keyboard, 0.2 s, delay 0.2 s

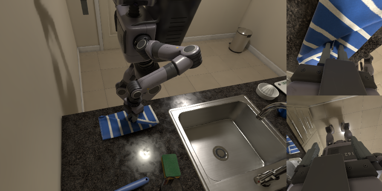R -288 402 985, 0 100 0, -29 0 96, 94. L 0 751 526, -1 100 0, -68 -1 73, 24. Camera 1677, 5 74 67, 100 -7 0

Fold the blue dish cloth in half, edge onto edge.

L> x24
